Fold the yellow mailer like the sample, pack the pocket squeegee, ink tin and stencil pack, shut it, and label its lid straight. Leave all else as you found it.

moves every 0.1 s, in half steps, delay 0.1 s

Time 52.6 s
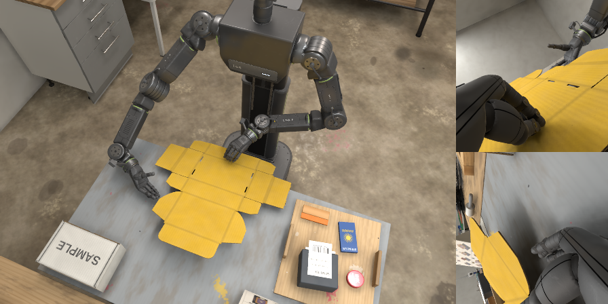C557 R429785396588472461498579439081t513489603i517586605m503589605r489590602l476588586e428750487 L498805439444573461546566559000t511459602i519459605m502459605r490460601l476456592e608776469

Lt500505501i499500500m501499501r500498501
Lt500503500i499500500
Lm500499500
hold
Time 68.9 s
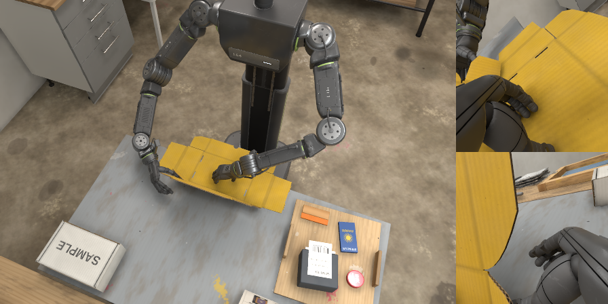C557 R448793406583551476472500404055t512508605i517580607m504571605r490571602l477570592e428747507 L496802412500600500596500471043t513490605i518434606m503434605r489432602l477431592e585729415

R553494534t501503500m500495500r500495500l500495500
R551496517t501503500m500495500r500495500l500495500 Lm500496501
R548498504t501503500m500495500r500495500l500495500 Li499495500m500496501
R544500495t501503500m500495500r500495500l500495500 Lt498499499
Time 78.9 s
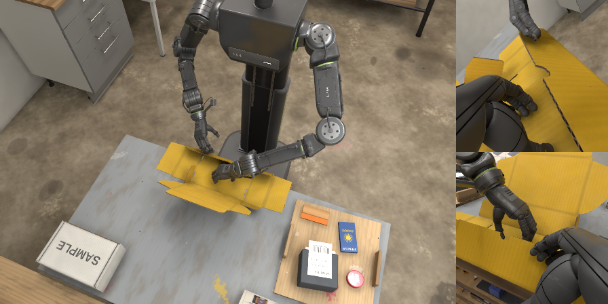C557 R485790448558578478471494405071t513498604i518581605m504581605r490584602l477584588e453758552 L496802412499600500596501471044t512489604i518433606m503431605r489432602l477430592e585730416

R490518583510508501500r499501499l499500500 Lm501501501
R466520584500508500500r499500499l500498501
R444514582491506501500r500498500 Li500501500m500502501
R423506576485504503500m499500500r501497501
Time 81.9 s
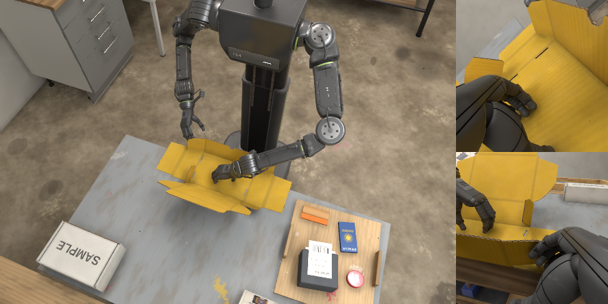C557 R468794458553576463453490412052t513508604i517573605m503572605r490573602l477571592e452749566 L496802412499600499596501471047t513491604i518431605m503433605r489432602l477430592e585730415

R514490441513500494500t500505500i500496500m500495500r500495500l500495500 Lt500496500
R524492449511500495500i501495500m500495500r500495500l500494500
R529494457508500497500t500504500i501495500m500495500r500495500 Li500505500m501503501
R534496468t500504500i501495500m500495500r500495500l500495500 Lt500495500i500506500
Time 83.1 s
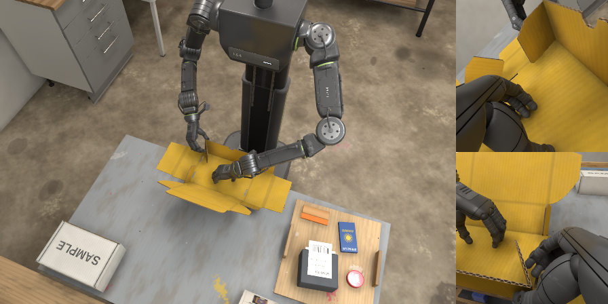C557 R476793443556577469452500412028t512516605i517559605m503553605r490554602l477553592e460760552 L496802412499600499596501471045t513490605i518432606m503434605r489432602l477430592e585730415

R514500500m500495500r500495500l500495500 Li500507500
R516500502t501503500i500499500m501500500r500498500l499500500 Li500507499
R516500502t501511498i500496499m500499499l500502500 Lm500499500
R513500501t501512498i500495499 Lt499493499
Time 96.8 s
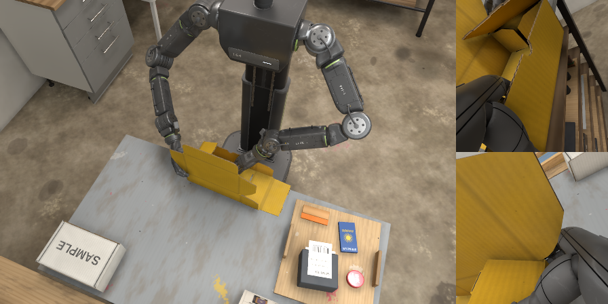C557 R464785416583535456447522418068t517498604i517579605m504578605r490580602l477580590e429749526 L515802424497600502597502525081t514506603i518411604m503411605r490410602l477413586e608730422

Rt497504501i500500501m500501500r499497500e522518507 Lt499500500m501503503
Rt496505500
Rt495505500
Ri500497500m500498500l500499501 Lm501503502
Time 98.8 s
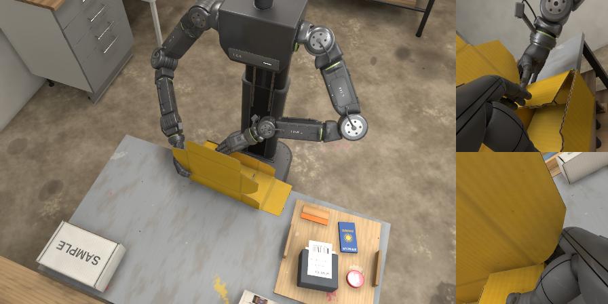C557 R465786415580537452443521421042t517511605i518566605m504566606r490577602l477563592e433753528 L496785432467594495591533524081t513512602i518411604m503411605r490410602l477413586e605739428

Rt496501500 L479542501501500497500t499497501e471516500
L489546498502500492500t499496501
L494536499502500492500
Rt499496500i500505500m500505500r500495500l499511500 Lt498496501
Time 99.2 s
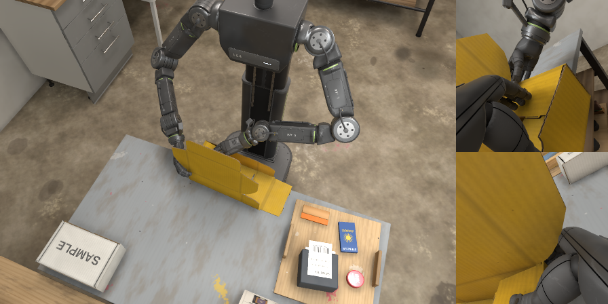C557 R465786416580537452443521421041t513512605i518566605m504566606r490577602l477563592e433753528 L493792432469595496592531524081t514511603i518411604m503410605r490410602l477413586e601741428

R501500502t499490500i500510500m499513499r499500500l499515499 Lt498496501
Rt499489500i500512500m499517499r500503500l500517497
Ri500508500m500509500r500505500l501508498 Lt498496500
Rm500502500 L501500502
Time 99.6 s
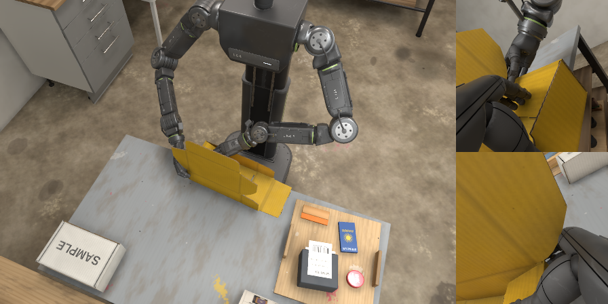C557 R465786416580537452443521421065t512502605i518578605m503581605r490578602l476581590e433753528 L493792432470595496592530524081t513509603i517410604m503409605r490410602l477413586e601741428

Li500502500
Lt499498500i501502501
Rm500499500 Lm501502501
Lm501503501
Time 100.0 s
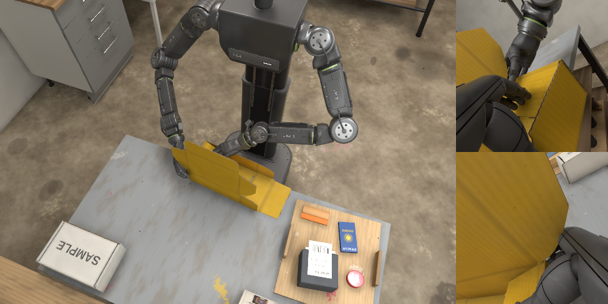C557 R465786415580537452443521421066t512500605i518578605m503579605r490579602l477580590e433753528 L493792432470595496592530524081t512507603i518410604m503409605r490410602l477413586e601741428

Lt500499501
hold
hold
L500502500501502497500t500499499
Lt500499499i500501500
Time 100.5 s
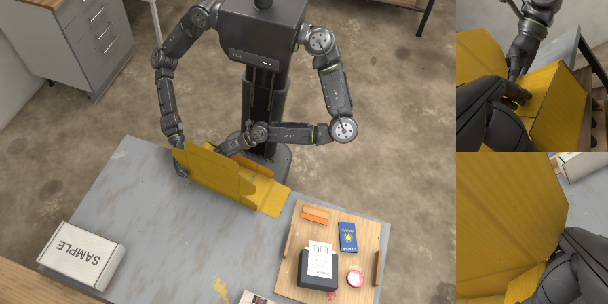C557 R465786416580537452443521421066t512500605i518578605m503579605r490579602l477580590e433753528 L493792432470595496592530524081t513507604i518411604m503410605r490410602l477413586e601741428

hold
Lm500503500
hold
hold
R497486507500490500500
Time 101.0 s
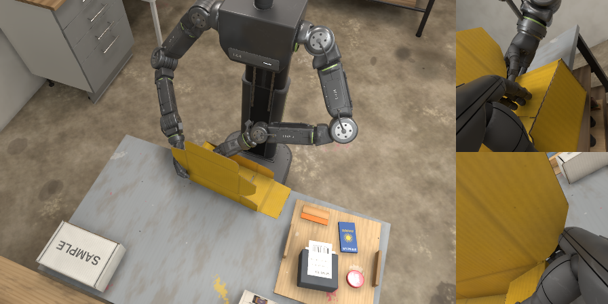C557 R465787416580537452443521421066t512500605i518578605m503579605r490579602l477580590e433753528 L493792431471596496593529524081t513507603i518411604m504411605r490410602l477413586e600741427

R490478514500478500500
R476480518502470499500e420424473
R464492519503468501500 Li500502500
R463502517503464501500 Lt499500501i500503501m500501501
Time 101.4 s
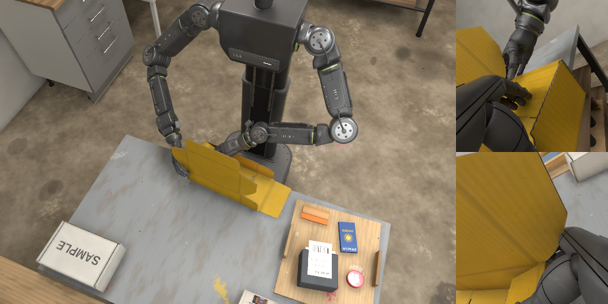C557 R463784418585537462453522415066t512500605i518578605m503579605r490579602l477580590e423743525 L493792431471596496593529524081t513507603i518411604m503411605r490410602l477413586e600741427

R471510514502460499500 Li499504501
R483520511499464498500 Li499505501
R496532505499472498500 L501502502t499500500i500505501m500499500
R510532501499484498500 L495502508499512496500t500503500i500505502
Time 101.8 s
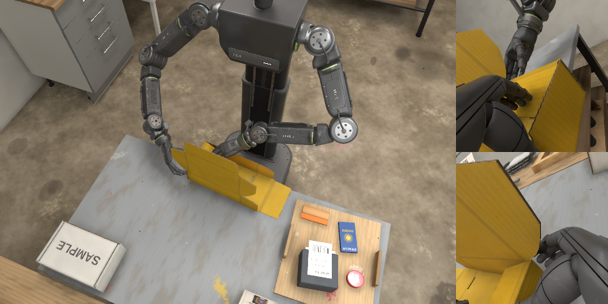C557 R458787420591537481472523407066t512500605i518578605m503579605r490579602l477580590e425746522 L493792431471596496593529524081t513507604i517414604m503412606r490410602l477413586e600741427

R520524494 L490500514496526491500i500506502
R520512494 L486504519497532485500t500503499i501507501
L483512518497530478500i501506501
Rt501501500 L482524516498522475500i502504501
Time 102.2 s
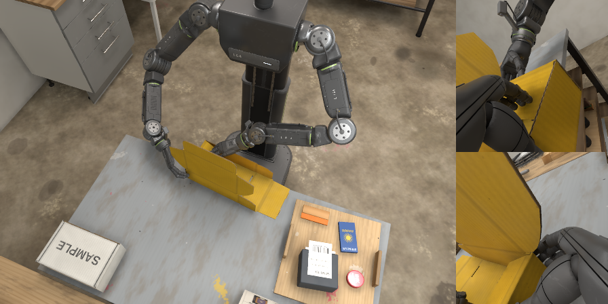C557 R460790420592536486477523405067t512499605i518578605m503579605r490579602l477580590e428748519 L492793433475597498596525511081t514511603i516419606m503411606r490410602l477413586e594735421

L482532516500512474500t499499500i502503501
R507502500498500501500t502502500 L482536516501506476500t499497501i503502501
R509502499t502503500 L479538519502502477500t498497501
R511502498 L476534518501502480500t498496501i502499500
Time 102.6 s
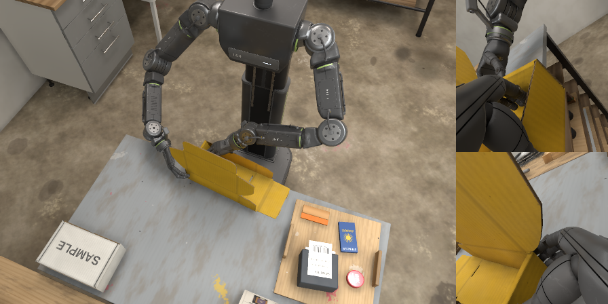C557 R461791420592536486477523405067t511499604i518578605m503579605r490579602l477580590e428748519 L489797436488599499599512504081t514511602i517422607m503411606r490410602l477413586e587734418

R512502497 L477526520502502484500t499496501i501496499m502496499
R516502495t504504501 L480524518502502489500t499496501i502492499m503492499
R518504495t507506501 L485526514t499497500i502490498m503489498
R523504495t510507502 L489524509t499498500i502489499m505486498
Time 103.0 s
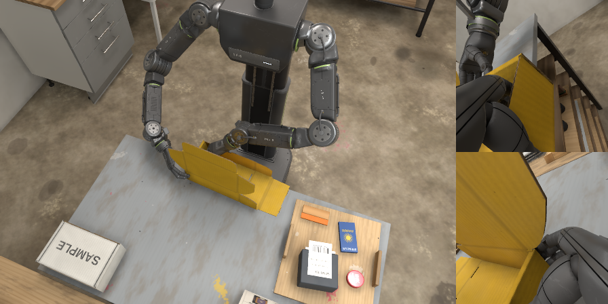C557 R461791420592536487478522405071t506496603i518579605m503580605r490580602l477580590e428748518 L487801437496600499600504505071t513508603i517428607m500420606r489411602l477413586e580735418

R523506495t513509502r500498500 Li502486498m506483497
R523506495t515511502m500498500 Li502486497m507481496
Rt517512502m500497500 Li502484496m507480496
Rt518514502r500497501 Li502484496m506479495
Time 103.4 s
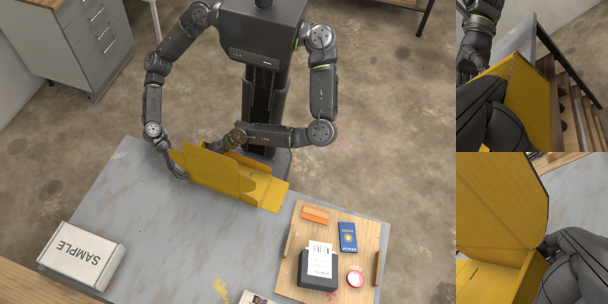C557 R461791419592536489480522405073t504494603i518579605m503580605r490580602l477580590e428749517 L486802438496600499600504506072t513506603i518426607m501419606r489410602l477413586e580736419

Rt520515502 Li501487498m507479495
Rt521516501 Li500490498m508480495
R522504497t522517501m500496501r499496500 Li500493498m508483496
Rt522518501
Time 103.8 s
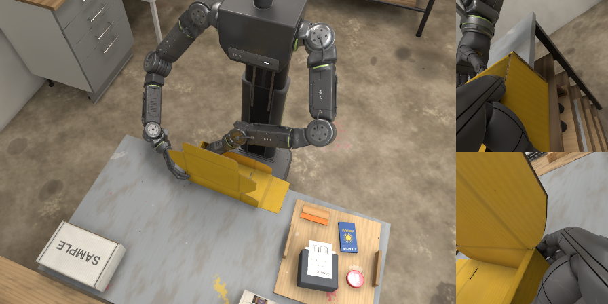C557 R461791419593536489480522404072t505495603i518579605m503580605r490581602l477580590e428749517 L486803438496600499600504506081t513506603i519415606m503411604r490410602l477413586e579736419

R517502501t523519500r499495500 L499508503
R508498505503504501500t523519500m500495500 L504506499i499499500
R500494507500504500500t524520499i500498500m500494500r499494501 L507506496m506488497
R492488510500502500500t524519499r499493501 L510506493m506490497
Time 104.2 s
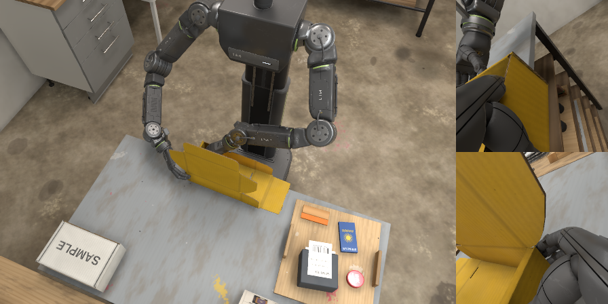C557 R461791419593536489480521404071t508498604i518580605m504582606r490582602l477580590e428749518 L486803438496600499600504506081t513507603i518411604m504407604r490410602l477413586e580736419

R491478508500504500500i499497500m499492499r500492501 L508506495m504491498
R495464508503508501500 Lm503494498
R499464506501510502500t498500501 Lm500498500
Rt485488502i500501500 L503504501m499501501
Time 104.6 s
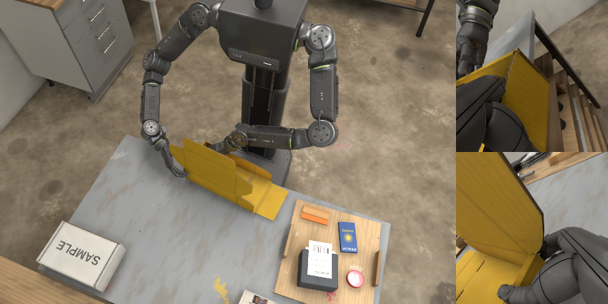C557 R459787420592537488479521404050t531515603i517578605m503577605r489577603l477580590e426746521 L488803437496600499600504504081t513506603i518410604m509400603r490409602l477413586e580735419

R502488503t483486501 Li500502501m498504502
Rm500499500r501498500 Lm497506502
Rt494495499 Lt501500500m497508502
Rm500500501r501499500 Lm496510503
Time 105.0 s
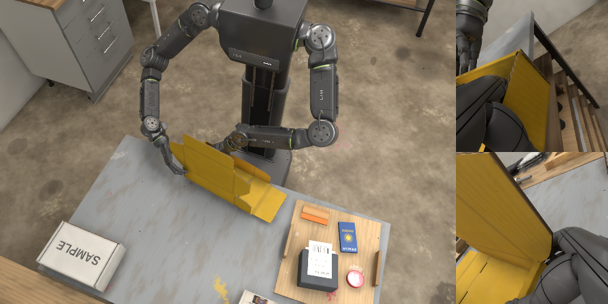C557 R459785421592537485477520405063t514501605i517579605m503576605r489576603l477580590e425746521 L488803437496600500600504504081t512506603i518411604m508400603r489409602l477413586e580735418

Rt499499500m501501501r500500499 Lm496512503r500501500
Lm497513503
Rm501501500r500500499 Li500499500m497513503
Rr500501500 Lt500502500m497514503
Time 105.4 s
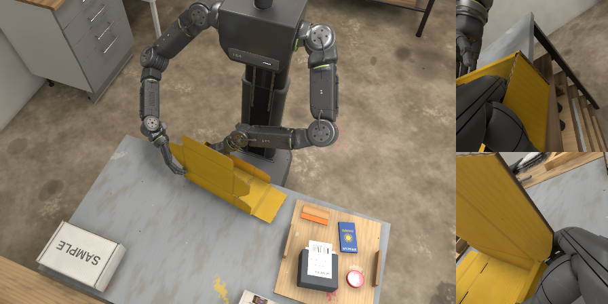C557 R459785421592537485476520405066t513500604i517579605m504577606r490577602l477580590e425746522 L487803437496600500600504503081t513506603i518412605m506404604r490410602l477413586e580735418

Lt500504500m496513503
Lm497513502
Rm500499500 Lt500502500m497512502
Rr500500501 Lm498511502
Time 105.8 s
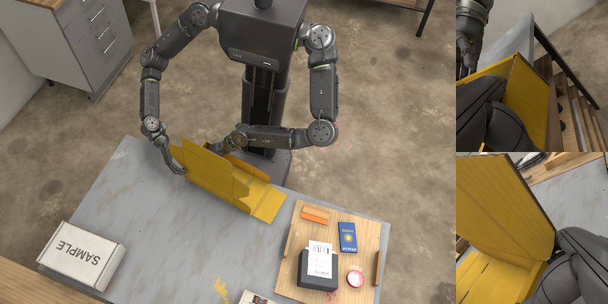C557 R459785421592537485477520405066t513500604i517579605m504579605r489579602l477580590e425746521 L487803437496600500600504503081t513510603i518412605m503410604r490410602l477413586e580735418

Rm499499500
hold
hold
Lm499506503
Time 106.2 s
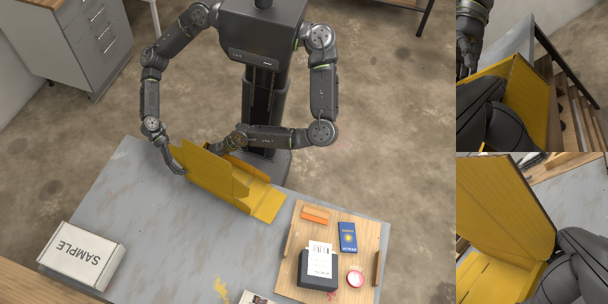C557 R459785421592537485476520405066t513500604i517579605m503579605r489579603l477580590e425746521 L487803437496600500600504503081t513510603i518412605m502413605r490410602l477413586e580735418

Lm500505503
Rm500499499r500499499
Lm500504502
R503500505500512500500 Lm500503502
R505500508498524501500m501498500e490490528
R507500510497534502500e485484539 Lm500502502e488494496
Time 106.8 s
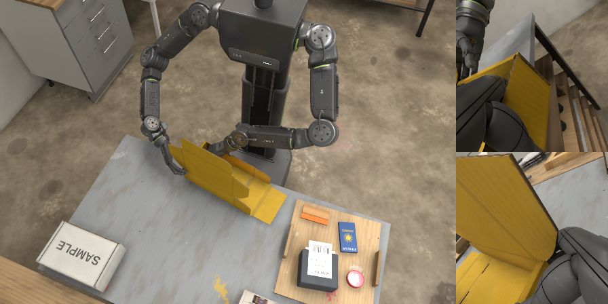C557 R459785421591537482473520406067t513500604i517579605m503579605r489580602l477580590e425745524 L487803437495600500600505503081t513510603i518412605m503413606r490410602l477413586e581735418

R506500513496538501500e481478534 Lm500502501
R505504511494536502500r500498501e483478525 Lm500501501
R507510510494530502500e488484518
R505516508492520503500m499497501 Lm500501501
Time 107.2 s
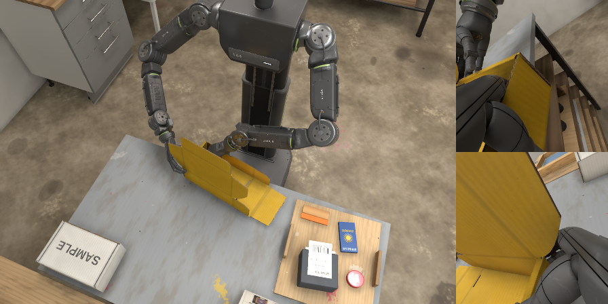C557 R460785421585537463454517413067t513500604i517579605m504580605r490581602l477580590e422742528 L487803437495600500600505503081t513510603i518412605m503413606r490410602l477413586e580734418

R506520506492510503500r499496501 Lm500500501
R503526505493504504500r499495501
R503528505493502504500m499495500r499494501 Lm500499501
R503524505t496501500i500498501m499494500r499494500
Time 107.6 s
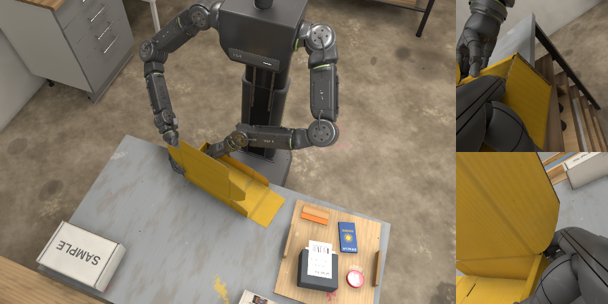C557 R460788421581537455448512415069t517499604i517580605m504581605r490581602l477580590e426746530 L487803437496600500600504504081t513510603i518412605m504412606r490410602l477413586e580734418

Rt492501500r499494500 Lm500499501
Ri500497501r499493500 Lm500498501
R503512505t488502500m499494500
Rt486502500
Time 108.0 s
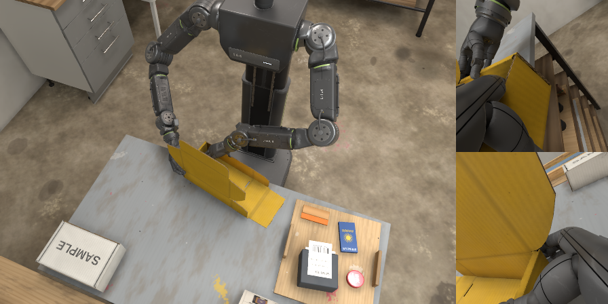C557 R460789421581537454448510415069t523498604i518579606m504580605r490580602l477580590e428748531 L488803437496600500600504504081t513510603i518412605m504412605r490410602l477413586e580734418

Rt485503500m499494500
R503514505t483504500i500498500r499493501 Lm499497501
R504520507t482504500r498493501
R504524507t480505500m499494500 Lm499497500
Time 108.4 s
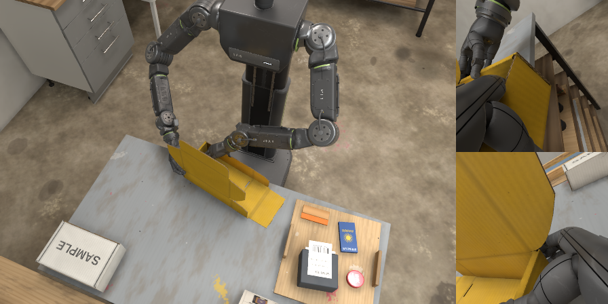C557 R460789421581536454448511415069t523498604i518579606m503579605r490580602l477580590e429749531 L488803437496600500600504504081t513510603i518412605m503412606r490410602l477413586e580734418

Rt479505500i500498500m499494500r498493500
hold
Rt473507499r499492500 Lm500497500
hold
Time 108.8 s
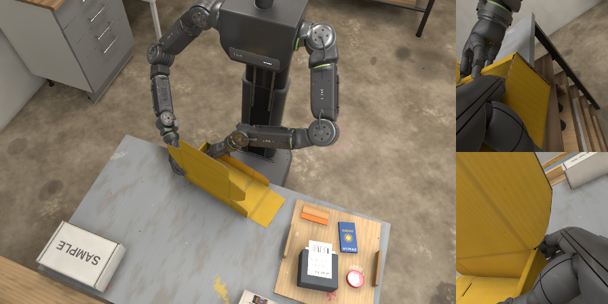C557 R460790421581536454448511416069t525497604i518578605m503579605r489580602l477580590e430749531 L488803437496600500600504504081t513510603i518412605m503411605r490410602l477413586e580734418

Rt471508498
Rt471509498m499493500
Rt470509498i499498500 L495508503m500497501
Rt470510498 L491508508
Rt469510497r499492501 L488508510
L486508512m500495501
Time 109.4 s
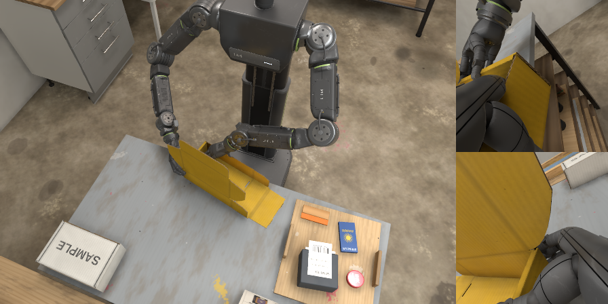C557 R460790421581536454448511416069t524497604i518578605m503579605r489580602l477580590e429749531 L487803437496600500600504504081t513510603i518412605m503411605r490410602l477413586e579734418

Rt470510498i499499500r499491501 L489508509m501496500
Rt470510498m500493500 Lm501496500
Rt470511498m500493499 Li502495498
Ri500499500 Li503494498m501498500
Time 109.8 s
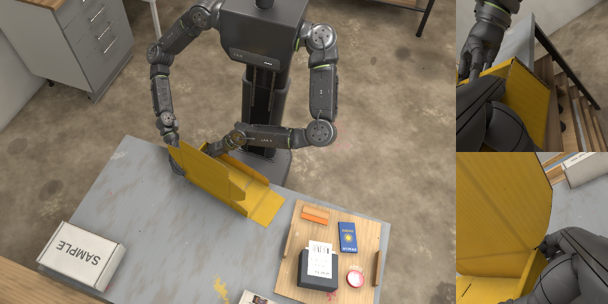C557 R460790421581536454447512416069t524497604i517578605m503579605r489579602l477580590e429749531 L486803438496600500600504504081t513510603i516415606m503409605r490410602l477413586e578735418

Li503493498m502499500
Li504491497
R503508505t471512498r500491500 Li504491497
R498492501501500502500m500494500e476478492 L499508503i504490497
R493476500503502501500t471513498e449450481 L503508501i504490496m501500500
R486460500503504501500t471513498e443438482 L506508498i504490496m501501500
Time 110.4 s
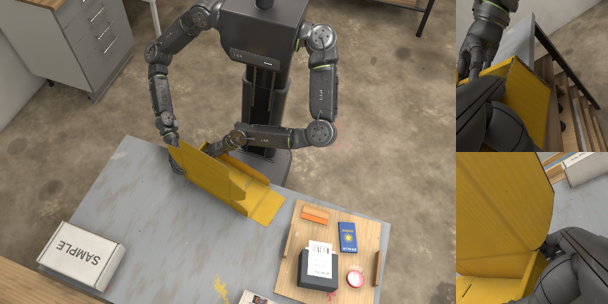C557 R460789421581537455447513416067t516498604i517578605m503577605r489578602l477580590e425745529 L486803438496600500600504504081t513510603i518412605m505405604r490410602l477413586e578735418

R472456509501504502500t475513497i500501500e442428488 L507508496m500504501
R452464525t482512497e427396483 L508506497499500496500m499507502
R429476544501502504500t489507498m500501500r501497500e420370480 Li500497499m498509503
R408484565501500504500m500505500r500503500e431366493 Li498502501m498511503
